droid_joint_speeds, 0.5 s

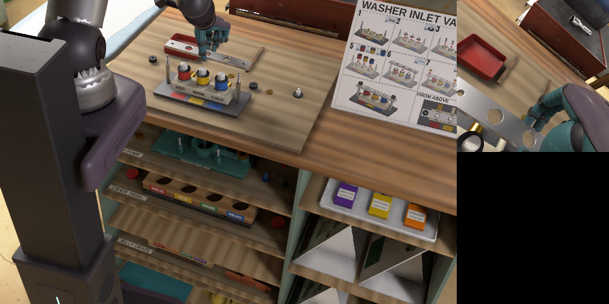R joints -8 47 -29 116 -50 -27 54, 527 -99 1023, 0 0 -100, 100 -10 0, 27, tips 15 24 124, 23 66 126, 6 66 125, -10 43 56, -22 42 51. Torso joints 882. Base. Camera -692 -507 1856, 70 20 -68, 29 -96 3

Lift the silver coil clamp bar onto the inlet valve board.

[0.35, 0.43, 0.45, -0.88, -0.68, 0.41, 0.63, 0.88, 0.000, 0.000, 0.000, 0.000, 0.000, 0.000, 0.000, 0.000, 0.000, 0.000, 0.000, 0.000, 0.000, 0.000, 0.000, 0.000, 0.000, 0.000, 0.000]
